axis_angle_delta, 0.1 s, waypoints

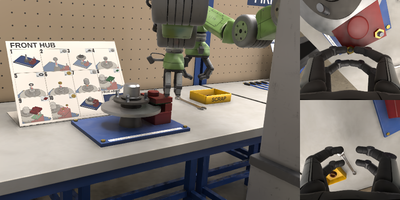R 568 -282 139, 0 0 -100, 50 86 0, 26, tips 19 -21 131, 18 21 130, -18 21 130, -18 -21 130. L 480 -104 108, 0 0 -100, 85 -53 0, 12, tips 19 15 130, 18 -13 130, -18 -6 130, -18 6 130. Base. Camera -407 579 364, 81 -54 -24, -55 -84 5

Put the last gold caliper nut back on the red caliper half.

right position: 0.0 0.0 0.0; gripper: 2.7; thumb: 0.0 0.0 0.0; index: 0.0 0.0 0.0; middle: 0.0 0.1 0.0; ring: 0.0 -0.1 0.0
left position: -0.1 0.1 -0.2; rotation: -0.04 -0.05 -1.00 3.4; gripper: 0.0; thumb: 0.0 -0.5 -0.3; index: 0.0 0.8 -0.4; middle: 0.0 0.6 -0.4; ring: 0.0 -0.6 -0.4
base: 0.0 0.0 0.0
